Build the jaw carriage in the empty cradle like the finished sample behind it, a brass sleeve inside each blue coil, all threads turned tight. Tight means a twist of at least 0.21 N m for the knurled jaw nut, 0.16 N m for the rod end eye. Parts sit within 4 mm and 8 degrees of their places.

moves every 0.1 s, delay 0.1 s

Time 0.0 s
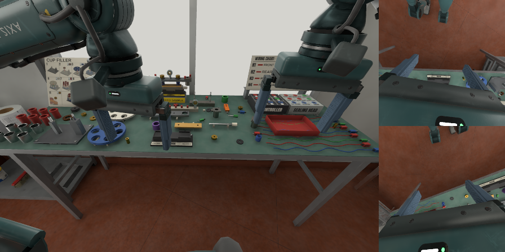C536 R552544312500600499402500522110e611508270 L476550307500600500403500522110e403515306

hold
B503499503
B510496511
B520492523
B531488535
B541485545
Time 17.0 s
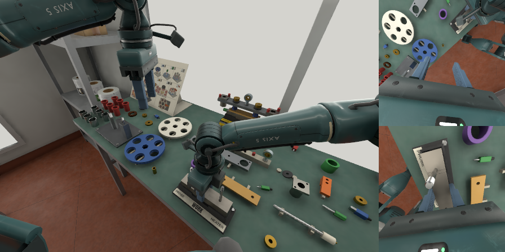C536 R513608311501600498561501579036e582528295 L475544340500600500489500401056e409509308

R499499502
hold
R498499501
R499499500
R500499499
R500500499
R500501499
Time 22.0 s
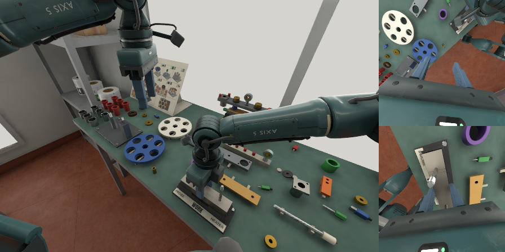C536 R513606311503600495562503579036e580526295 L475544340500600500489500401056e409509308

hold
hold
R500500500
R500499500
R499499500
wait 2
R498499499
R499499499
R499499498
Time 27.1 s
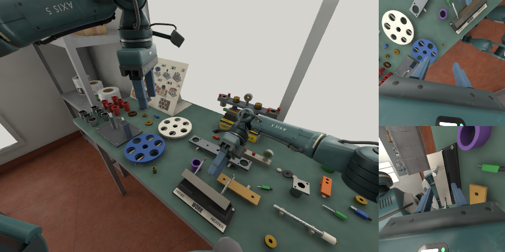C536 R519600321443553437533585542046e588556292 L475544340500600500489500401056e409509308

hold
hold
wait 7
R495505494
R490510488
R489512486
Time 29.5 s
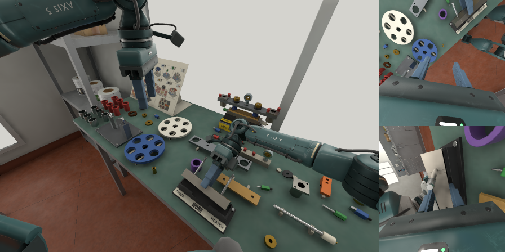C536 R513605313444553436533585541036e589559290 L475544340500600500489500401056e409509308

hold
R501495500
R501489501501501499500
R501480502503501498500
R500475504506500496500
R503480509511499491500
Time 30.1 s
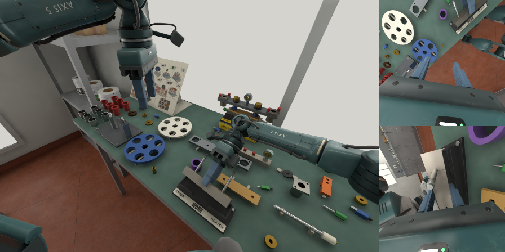C536 R514599315447561441539579547036e591554290 L475544340500600500489500401056e409509308

R505490514517499486500e499469506
R506497516519499483500e496467506
R506498516520499482500e495466505
R506497516520499483500
R507496517520499483500
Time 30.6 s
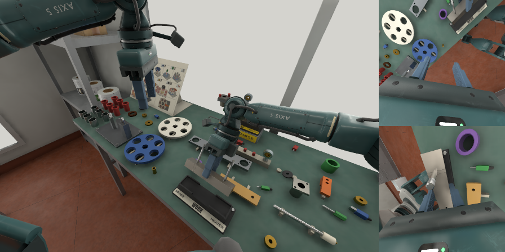C536 R517599323473591469557541571036e590538293 L475544340500600500489500401056e409509307

R507495517520499482500
R506495516520499483500
R505495514517499486500
R505495510512500489500
R503496506507500494500
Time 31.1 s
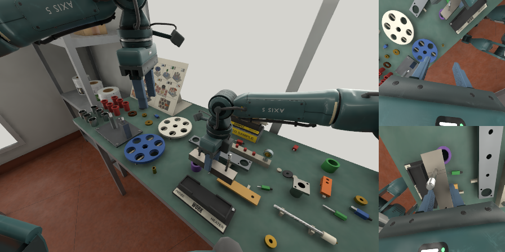C536 R520598330499600498562502578036e584526294 L475544340500600500489500401056e409509307

hold
hold
R500496499500500500500
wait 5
R495500487500500499500
R490503474
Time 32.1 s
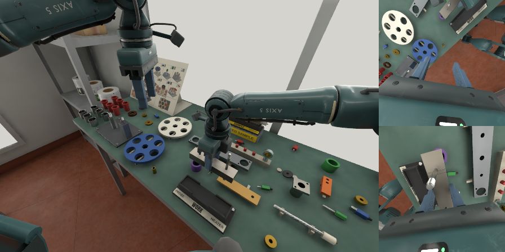C536 R519598329500600499562501578036e583525294 L475544340500600500489500401056e409509307

R486506463
R486507461
R488510467499500500500
R492510478
R495506489
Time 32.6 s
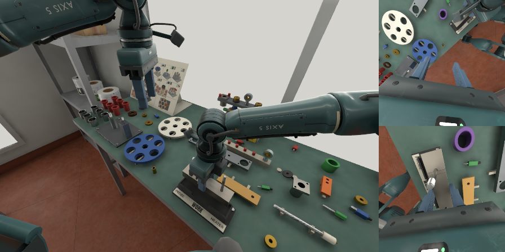C536 R513604312501600498562501578036e582525294 L475544340500600500489500401056e409509308

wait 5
R500497499
hold
hold
hold
hold
R500497499
R501500499
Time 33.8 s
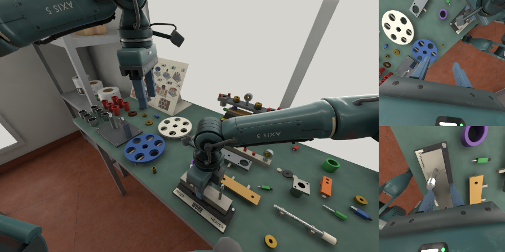C536 R513605311501600498562501578036e582526295 L475544340500600500489500401056e409509307

R501503499
R500503500
R499502500
R499501500
hold
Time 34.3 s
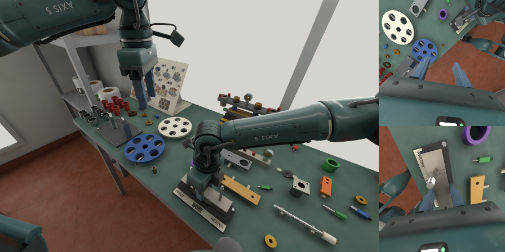C536 R513608311502600498562501579036e581527295 L475544340500600500489500401056e409509308

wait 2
R499500501
hold
R498500501
hold
R498500501
hold
R499498501
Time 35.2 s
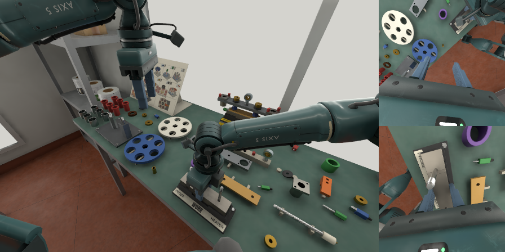C536 R512608311500600499562501579036e581527295 L475544340500600500489500401056e409509308

hold
R500498500
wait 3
R500501500500500500511
hold
hold
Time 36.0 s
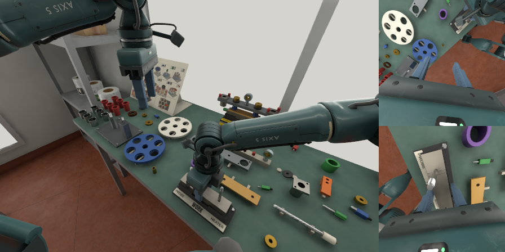C536 R513608311500600499562501579047e582528295 L475544340500600500489500401056e409509308

hold
R500501500
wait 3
R500486500
R500470499
R501456499e505474493
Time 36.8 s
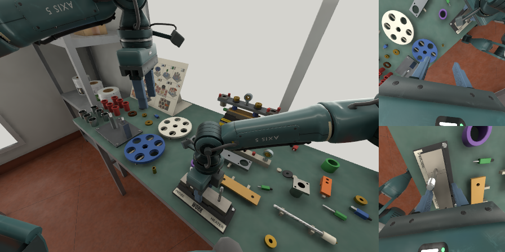C536 R513604311500600499562501579047e582525294 L475544340500600500489500401056e409509308

R504450498499501500500e507471490
R517454495499505500500
R532465490500509500483 L502501500
R545482487500513500500 L511507497500502500500
R551497485500515500500 L520516493500505500500
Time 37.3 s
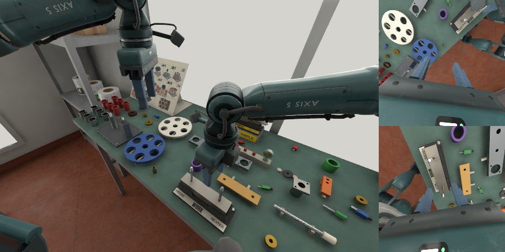C536 R525582308500600499571501570035e595513285 L477545340500600500488500401056e410509308

R554504485500516500500 L530525490500507500500
R554506485500516500500 L537530488500508500500
R553506484499516500500e541505461 L540533487500509500500
R554506484499515499500 L540533487500510500500
R553505483500515499500 L539533487500510500500
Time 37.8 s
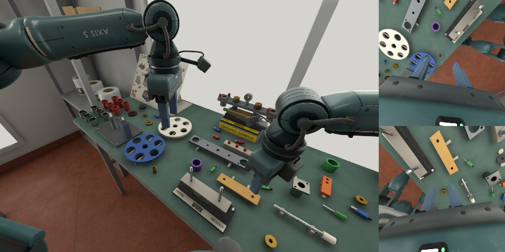C536 R553585299499600499588501547030e619516265 L495561333500600500473500404056e422513316

R553505482500516500500 L540533487500509500500e532507512
R552505481500516500500 L540533487500509499500
R552506479500516499500 L540533487500509499500
R551506477500516499500 L540533487500509500500
R551505477500516500500 L540533488500509500500
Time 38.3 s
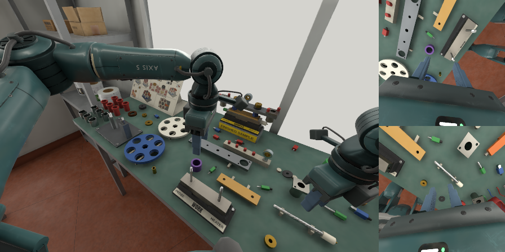C536 R578588290499600500598501522030e634527235 L514577327500600500458500409056e441518321

R551505476500516500500 L540532487501509500500
R551506476499516499500 L539533487500509499500
R550506476499516499500 L539533487500510499500
R550505476500516500500 L538532488500509500500
R550505474500516500500e489526453 L532526490501508500500
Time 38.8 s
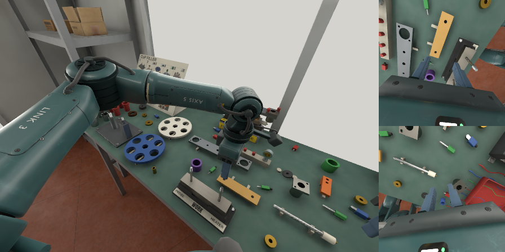C536 R605591277499600499600501492030e634541205 L536595320500600500443500418056e463528322

R549506472500516499500e486527459 L525520492500506499500
R547506471500516499500 L514511496500503499500
R546506470499516499500 L505504499
R547506468499516500500
R547505469500516500500 L500500499
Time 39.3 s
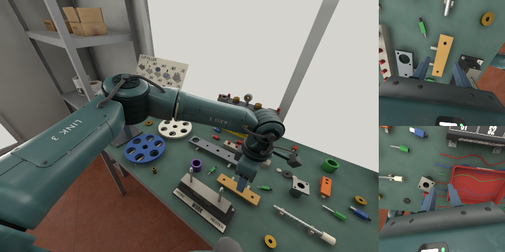C536 R633594260499600500592501460030e626553186 L545603317500600500438500422056e470533320

R546505469500516499500
R546505469500516499500 L500500500
R546505468500516499500
R544505466500516500500
R543506465500516500500e495503493
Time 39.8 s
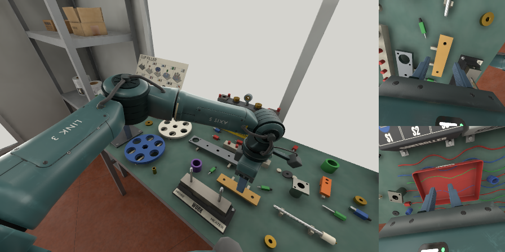C536 R657597242499600500576501435030e621554178 L545603317500600500438500422056e470533320

R542506464499515499500e497503496
R542505464499515499500e498502498
R541505463500516499500e500499500
R541505462500516499500e502497502
R541505462500515499500e506495506
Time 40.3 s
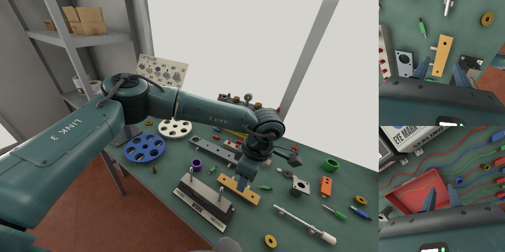C536 R677599224499600500557501418030e620554177 L545602317500600500438500422056e470532321

R541505463500515499500e508495510
R539505464500515499500e511494514
R532505470499513500500e511493516
R525503479499509499500
R514501490500505499500
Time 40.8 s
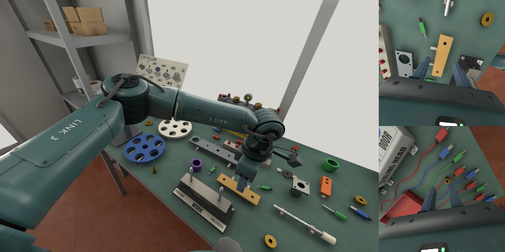C536 R696602205499600500534500406030e625551184 L545602317500600500438500422056e470532321

hold
hold
hold
hold
hold
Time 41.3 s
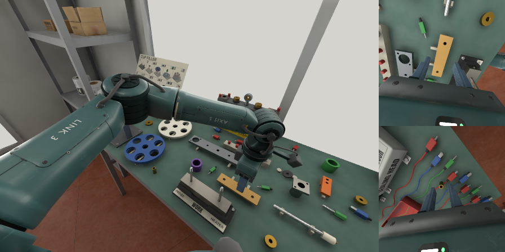C536 R698602204500600500531500405030e626551184 L545602317500600500438500422056e470532320

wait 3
L496507503500501500500
L492515506
L493523506
L497526504
L499523501500501500500
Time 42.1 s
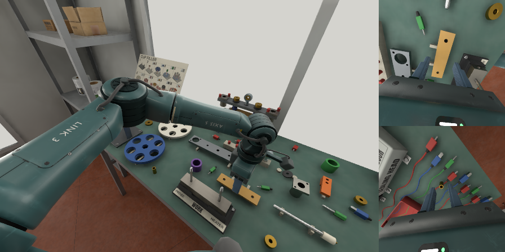C536 R698602204500600500531500405030e626551184 L542611319500600500437500422056e469537321

L499515500
L500507500
L500503500
hold
hold
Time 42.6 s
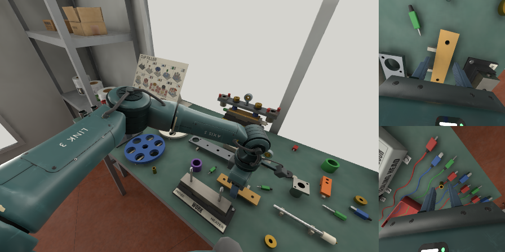C536 R698602204500600500531500405030e626551184 L542615319500600500436500423056e469539321

L500499500500500500460
L500499500500500500460
L500500500500500500460
L500500500500500500460
L500500501500500500461
